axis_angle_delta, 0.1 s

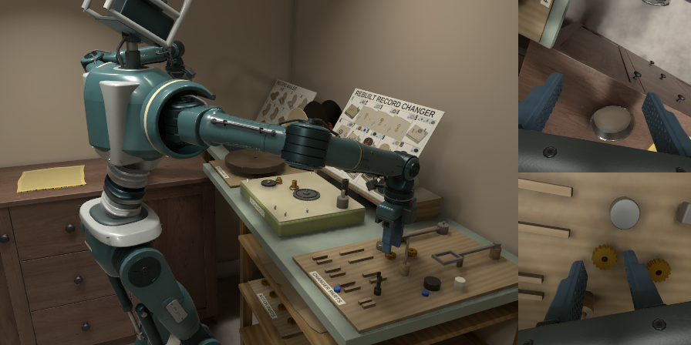R 436 -548 48, 0 0 -100, 99 13 0, 37. L 308 330 252, 0 0 -100, -100 1 0, 80. Base. Camera -397 -1093 583, 57 75 -35, 80 -60 1

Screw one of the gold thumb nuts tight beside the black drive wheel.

right position: 0.0 0.0 -1.7
left position: 0.0 0.0 0.0
